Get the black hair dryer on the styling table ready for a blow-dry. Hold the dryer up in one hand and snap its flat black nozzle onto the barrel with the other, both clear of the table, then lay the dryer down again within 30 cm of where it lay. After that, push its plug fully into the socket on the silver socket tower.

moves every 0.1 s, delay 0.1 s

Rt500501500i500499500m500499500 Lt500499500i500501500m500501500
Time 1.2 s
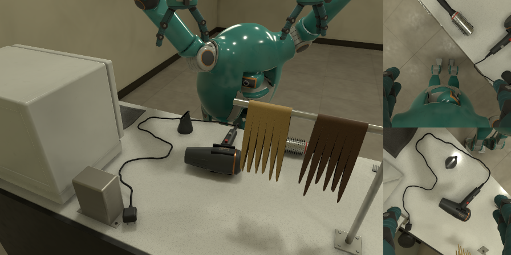C533 R493562467499600500594501534126t500425646i512574647m488574647e461540524 L591563485500600501406500466127t500575645i512426647m488426647e643530531

R500503501500496500500t500509500i500491500m500491500 L497503498499499500500t500491500i500509500m500509500
R500508501501490500500t500512500i500488500m500488500 L493507494499498501500t500488500i500512500m500512500
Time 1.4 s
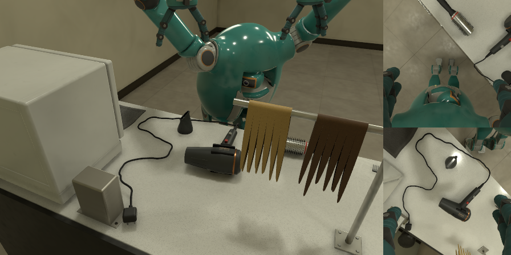C533 R493562467499600500594501535126t500426646i512573647m488573647e461540524 L591563485500600500406500466127t500574646i512427647m488427647e643530531

R499515502502483499500t500511500i500489500m500489500 L487513489498497502500t500492500i500503500m500503500
R499520503502477499500t500508499i500490499m500490499 L482518484496496503500t500491502i500506502m500506502
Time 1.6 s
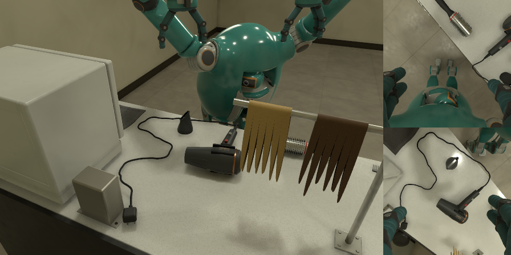C533 R493564467499600500590500544111t500435646i512563647m488563647e459541523 L589565483499600499407499464113t500565646i512436647m488436647e642531530

R499526504503470499500t500506500i500489500m500489500e481522489 L476523481495494503500t500501500i500503500m500503500e492509485
R499531506504463498500t500506500i500491500m500491500e480525488 L472528478495493503500t500500499i500503499m500503499e490513481
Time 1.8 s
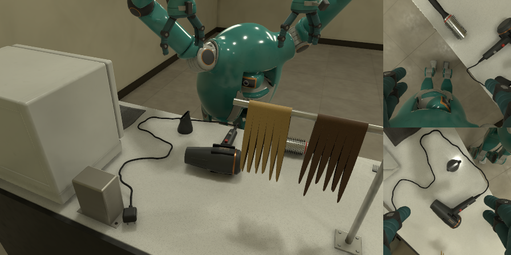C533 R493569468500600502580499560101t500440646i512557647m488557647e455545521 L585569479497600496408496461109t500562647i512436648m488436648e641532529

R499534506504460497500t500506500i500495500m500495500e482522493 L470531475495493504500t500500499i500501499m500501499e488514480
R499534505503460497500t500505500i500501500m500501500e488513502 L469530475494492505500t500490501i500506501m500506501e488516479
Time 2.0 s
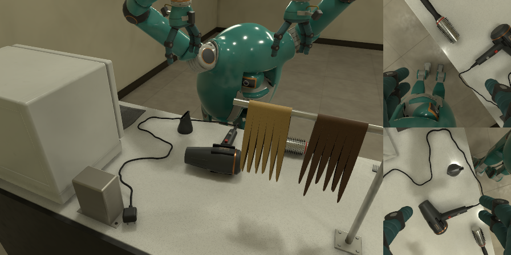C533 R493576469501600505559495581092t500443646i512552647m488552647e451550518 L578576474495600492410492456108t500563646i512439647m488439647e639535524

R500534506503459497500t500506501i500492500m500492500e492507507 L469530475494492505500t500476501i500518502m500518502e487516480
R500533506504459496500t500500499i500499500m500499500e494505508 L470530475494492504500t500496500i500504500m500504500
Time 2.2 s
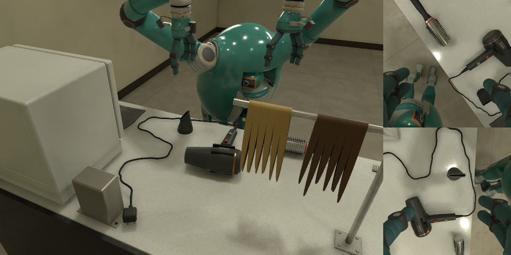C533 R492584471501600508532492594088t500446646i512552647m488552647e448554518 L571583469492599488414487451099t500558647i512442648m488442648e636538520

R499533506504460495500t500502500i500498500m500498500e492510503 L470530475493492504500t500509498i500494498m500494498
R498535506503460494500t500516499i500489500m500489500e490515499 L470531475493493504500
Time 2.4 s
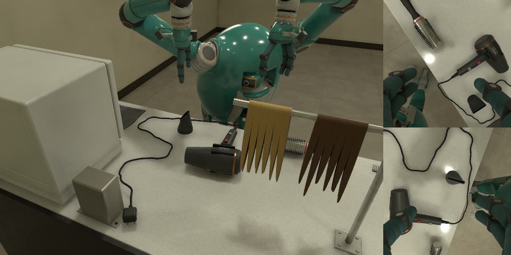C533 R493591472501599511502489599084t500448646i512548647m488548647e447555520 L564589463490598483417483447086t500550647i512448648m488448648e632541516

R499534505503460493500t500501500i500501500m500501500e491514499 L470530475494493504500t500508499i500493499m500493499
R500534505503459493500 L469530475494492505500
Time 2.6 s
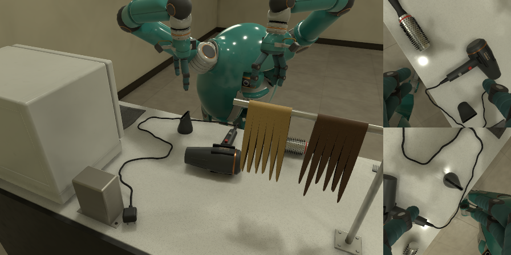C533 R492599473502599514472487595072t500455646i512544647m488544647e444558520 L558596458488597478421478443103t500561646i512441647m488441647e627543513

R500534506503459493500t500493500 L470530476494492505500
R499533506503460492500 L470529476493493504500
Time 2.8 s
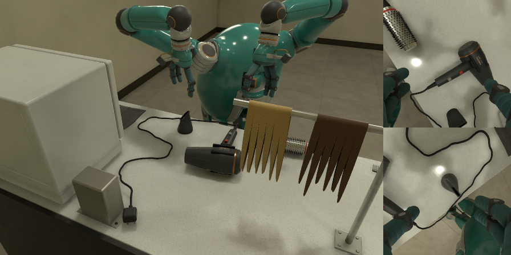C533 R492606475502598517443487581080t500450646i512548647m488548647e443560520 L551602452486595473425472439106t500562646i512439647m488439647e622547510

R499532506503462492500 L471530476494493504500
R499531505502464492500 L472527477494493504500
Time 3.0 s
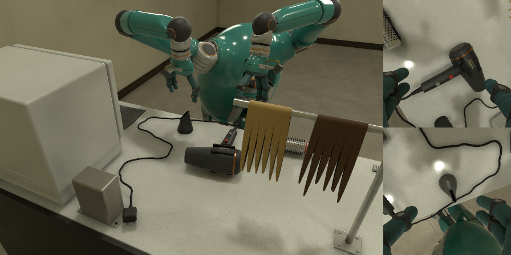C533 R492613476502598521421489561083t500449646i512549647m488549647e442562520 L544609447485594468429468437107t500562646i512439647m488439647e616550508

R500527504502468492500 L476524480495494503500
R500522504502473493500 L480520484495495503500
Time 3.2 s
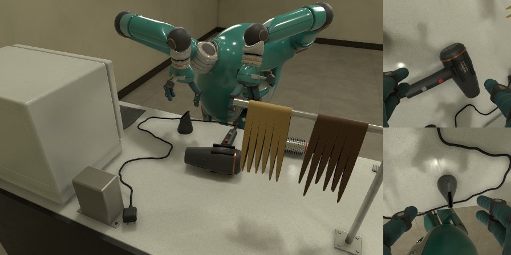C533 R492620477502597523408493538083t500449646i512549647m488549647e441563520 L538615442485592464434463435107t500562646i512439647m488439647e609555506

R500517503502479495500 L484515487496496503500
R500513502501485496500 L488511491497497502500
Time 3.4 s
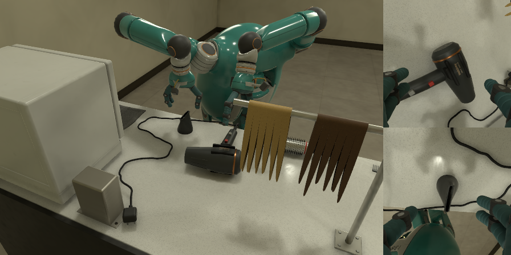C533 R492624478502597525402497520083t500449646i512549647m488549647e441564520 L534619439484591461437460433107t500562646i512439647m488439647e605558505

R500508502500491497500 L493507494
R500503501500496499500
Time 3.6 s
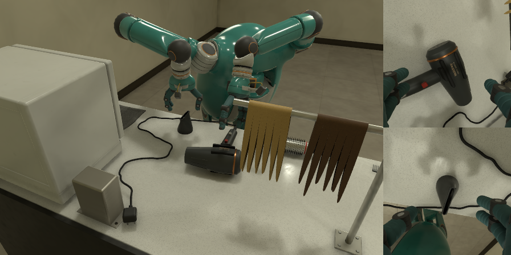C533 R492627479502597526400500510083t500449646i512549647m488549647e441564519 L532621437484590459439458433107t500562646i512439647m488439647e601561505

L500501500
hold
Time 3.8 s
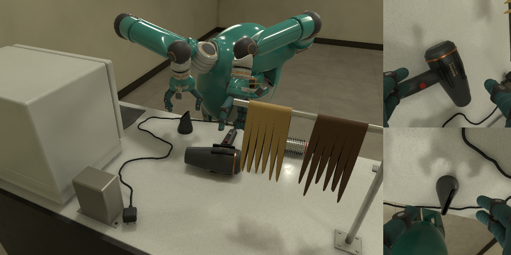C533 R492627479502597526400500508083t500449646i512549647m488549647e441564519 L531621437484590459439458433107t500562646i512439647m488439647e601561505

Rt500502500 Lt500498500i500501500m500501500
R500504500t500506500i500496500m500496500 L499504499t500496500i500502500m500502500
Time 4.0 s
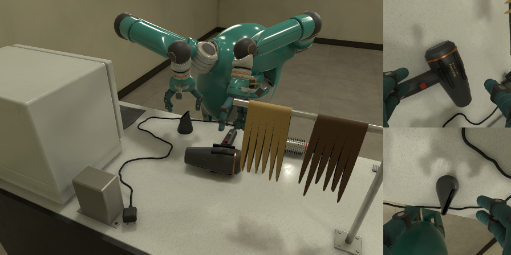C533 R492627479502597526400500508083t500449646i512549647m488549647e441564519 L531621437484590459439458433107t500562646i512439647m488439647e601561505

R500510501 L498510496t500489501i500507501m500507501
R500517503i500496500m500496500 L498518493t500497500i500502500m500502500
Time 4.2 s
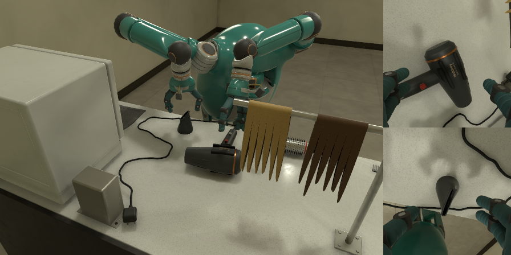C533 R492629479502597526400500508078t500453646i512548647m488548647e441564519 L531623436484590459439458433103t500559646i512440647m488440647e601562505

R499522504i500496500m500496500 L497523491500499500500t500491501i500508501m500508501
R500525506500501500500 L496527490t500505500i500499500m500499500
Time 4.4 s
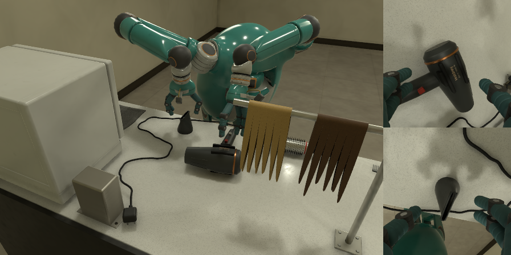C533 R492633480502597526400500508074t500455646i512546647m488546647e441564519 L531627435484590459439458433095t500555646i512443647m488443647e599564504

R500527506t500497500i500500499m500500499 L496529488t500497500i500505500m500505500
R500527506t500505500i500495500m500495500 L496528488t500505499i500497499m500497499
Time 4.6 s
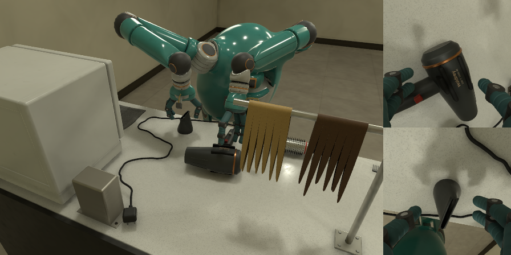C533 R492638481502596526400500509072t500455646i512544647m488544647e441564519 L530633432484590459439458432094t500555647i512445647m488445647e597569503

R500525506t500502500i500499500m500499500 L496526488
R500521506t500506499i500495500m500495500 L496522490
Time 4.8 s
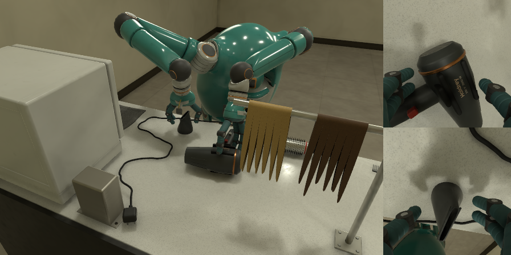C533 R492644482502596526400500509069t500456646i512542647m488542647e441564518 L529639430484590459439458432094t500555646i512445647m488445647e595574502

R500518505t500499500i500501500m500501500 L497518492
R501513503 L498513493499500500500t500501500
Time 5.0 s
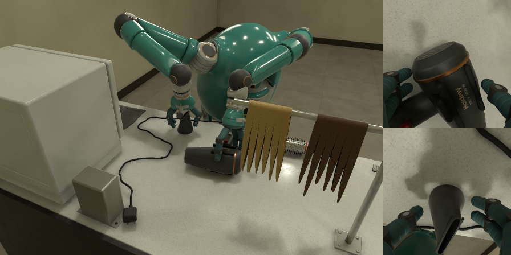C533 R492649484502596526400500509065t500458645i512541647m488541647e441564517 L528644428484590459439459432098t500558646i512443646m488443646e592579501

R501508502 L499508495
R500504501t500499500 L499504498
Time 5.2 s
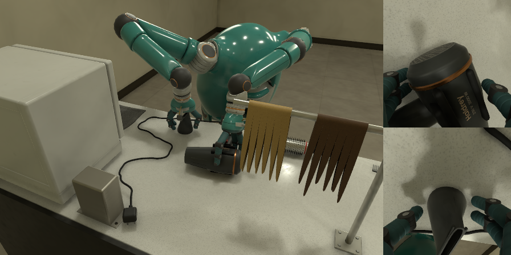C533 R492651484502596526400500509068t500457646i512542647m488542647e441564516 L528646426484590459439458432099t500558646i512443646m488443646e591583501

Ri500501500m500501500
hold
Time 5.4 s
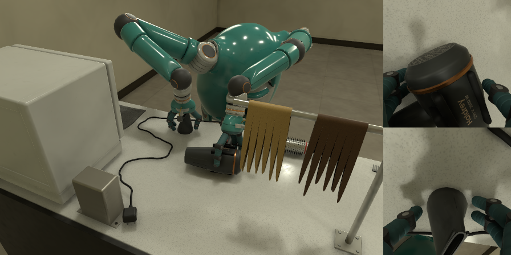C533 R492652484502596526400500508069t500456646i512542647m488542647e441565516 L527647426484590459439458432099t500558646i512443646m488443646e590584501

R500500500 L500500500
Rt500501500i500499500m500499500 Lt500499500i500502500m500502500
Rt500505500i500495500m500495500 Lt500495500i500506500m500506500
hold
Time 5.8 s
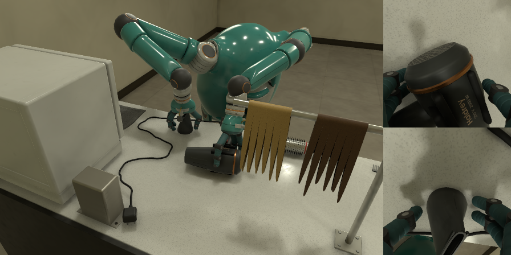C533 R492652484502597526400500509069t500456646i512542647m488542647e441564516 L527647426484590458439458432098t500558646i512443646m488443646e590584502

Rt500505500i500495500m500495500 Li500501500m500506500
Rt500505500i500495500m500495500 Lt500502500m500506500
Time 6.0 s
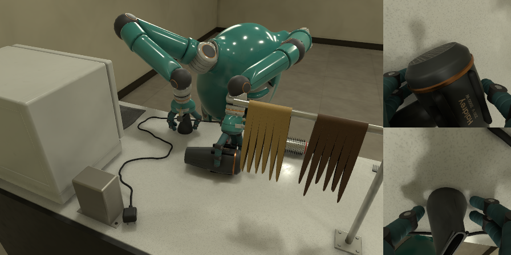C533 R492652484502597526400500509062t500460646i512539647m488539647e441564516 L527647426484590458439458432092t500555646i512445646m488448646e590584502

Rt500505500i500495500m500495500 L500500500m500506500
Rt500505500i500495500m500495500 Lm500506500
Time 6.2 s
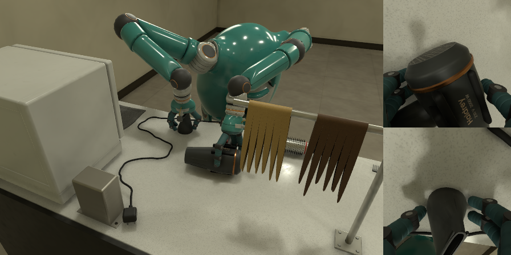C533 R492652484502597526400500509056t500463646i512536647m488536647e441564516 L527647426484590458439458432092t500556646i512445646m488451646e590584502

Rt500505500i500495500m500495500 Lm500506500
Rt500506500i500495500m500495500 Lm500506500
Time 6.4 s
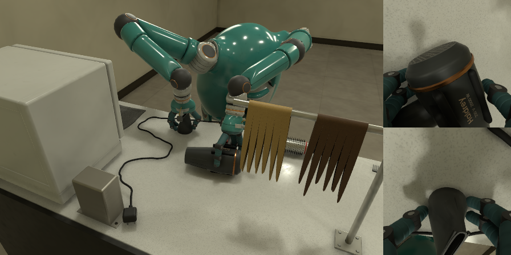C533 R492652484502597526400500509051t500465646i512534647m488533647e441564516 L527647426484590458439458432091t500557646i512445646m488454646e590584502

Rt500500499i500500499m500495500 Lt500490500i500507501m500506500
Rt500509498i500493499m500494499 Lt500474499i500519501m500516499
Rt500523493i500483496m500484496 Lt500460495i500529499m500527496
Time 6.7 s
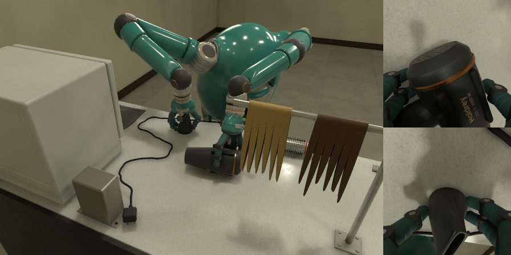C533 R492652484502597526400500509049t500466646i512533647m488532647e441564516 L527647426484590458439458432089t500557646i512446646m488456646e590584502

Rt500536486i500473492m500475492 Lt500458493i500531497m500530494
R500496500t500537485i500472491m500472491 L500498501t500457492i500532496m500532494
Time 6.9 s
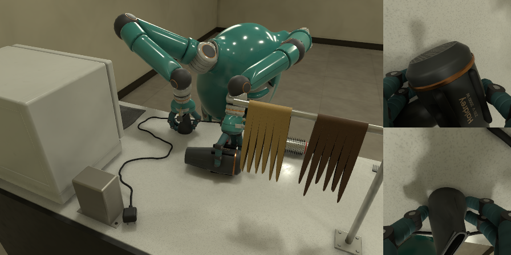C533 R492652484502597526400500509047t500467645i512532646m488531647e441564516 L527647426484590458440458432085t500554645i512448647m488457646e590584502

R500490500i500470490m500471490e498501505 L501495503
R500482500 L502489506i500533496
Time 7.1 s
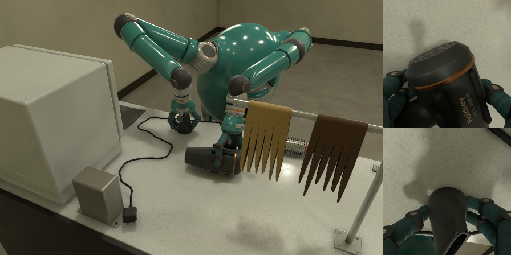C533 R492651484502596526400500509045t500469645i512532646m488531647e441564516 L527647426484590459440458432084t500553645i512449647m488457646e590584502

R501474501499500500500t500535485 L504483508500500500500m500532493
R501466499499499498500 L506477512501499502500
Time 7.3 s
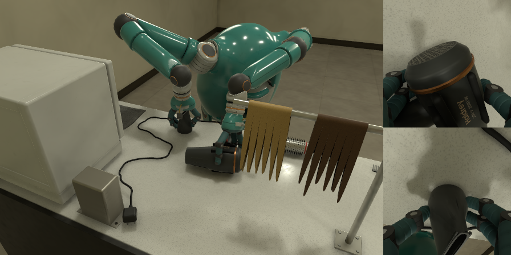C533 R492648484502597526400500509045t500469645i512532646m488530647e441564518 L528645427484590459439458432083t500552645i512448647m488457647e592581501

R502459497499498495500 L508473518501499505500
R503455493499497490500 L511473523501498510500
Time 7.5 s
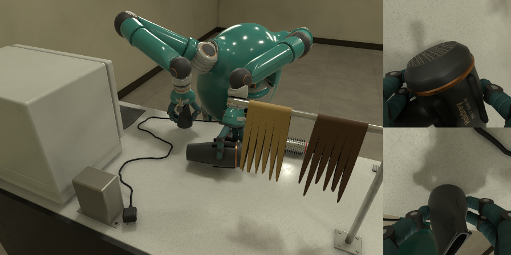C533 R492641484503597525400501508045t500469645i512532646m488530646e441563522 L529641430484590459440458432083t500552645i512448647m488457647e595576501

R505454489498495485500 L515477530502497515500e548460504
R506456486498494481500e495507509 L517481534503496518500e552465507
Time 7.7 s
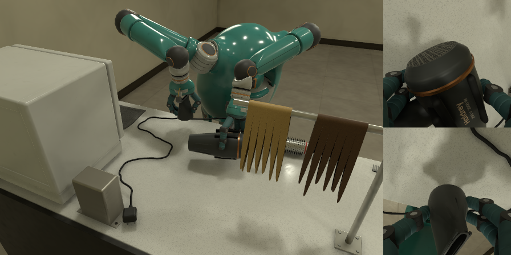C533 R493631482509597524401508506045t500469645i512532646m488530646e441562526 L531635434479588458444454431083t500552645i512448647m488457647e603568501

R507457484497493479500 L518484536503495520500e553471510
R507458483497493478500 L517487535504495521500e549477512
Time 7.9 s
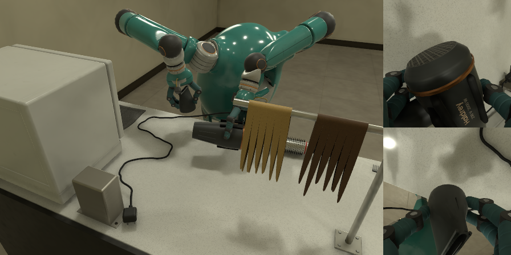C533 R495621479522595523402522501045t500469645i512532646m488530647e440563528 L534631442468585459453448429083t500552645i512448647m488457647e614560503

R507458483497493478500 L516487534504495521500
R506459483497493478500 L515489531503496519500
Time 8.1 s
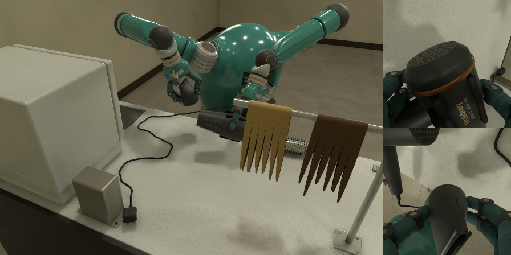C533 R497611476536591522407538495045t500469645i512532646m488530646e439565528 L538628449457581459464443426083t500552645i512448647m488457647e625554506

R506460483497493478500 L513491528503497516500
R508463484497493479500 L511492525503497514500
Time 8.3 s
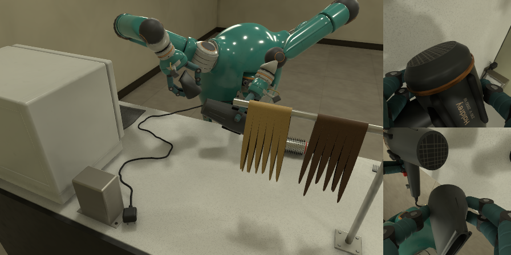C533 R498602472549584522415552490045t500469645i512532646m488530646e438567526 L541626456447574459475440424083t500552645i512448647m488457647e632549509

R510468485498494481500 L510494522503497512500
R515481489499496485500 L508495518503498510500
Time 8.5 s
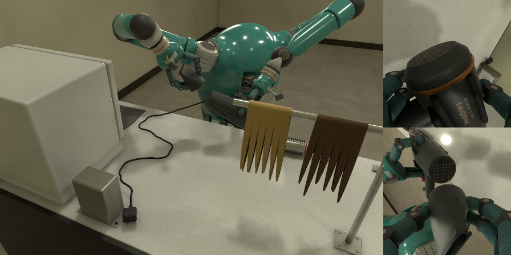C533 R500594468561576523425565484045t500469645i512532646m488530646e438568522 L543624462441569458483439423083t500552645i512448647m488457647e638547512

R521496492499497490500 L506496514502498508500
R521505496499498495500 L503497509501499505500
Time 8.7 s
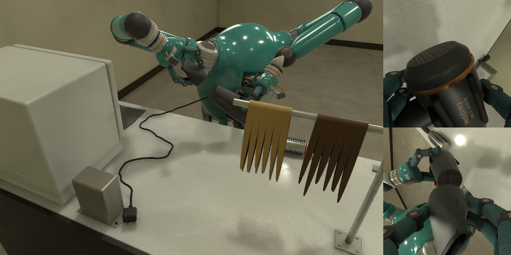C533 R503589466569569524434573481045t500469645i512532646m488530647e438569519 L545622465437565458489439421083t500552645i512448647m488457647e645551512

R516509499 L501498504
R509507500500501499500 L500498501501500501500
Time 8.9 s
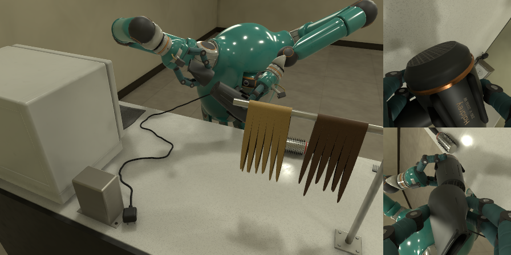C533 R508590464571566525438575479045t500469645i512532646m488531647e439570517 L546622467435563458492439421083t500552645i512448647m488457647e649554511

hold
R500501501
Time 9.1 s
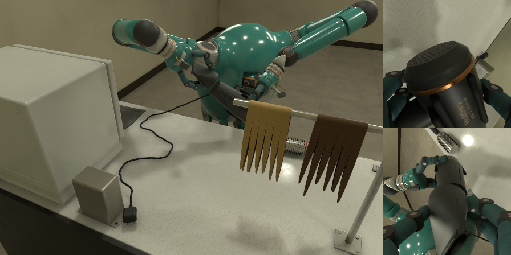C533 R510591464571565525438576479045t500469645i512532646m488531646e439570517 L546622468434563458492439421083t500552645i512448647m488457647e649554511

hold
R500500500
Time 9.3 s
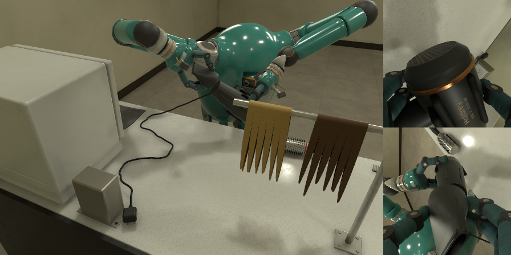C533 R511592464572565525438576479045t500469645i512532646m488531647e439570517 L546622468434563458493439421083t500552645i512448647m488457647e649554511

R500501500
R501503501
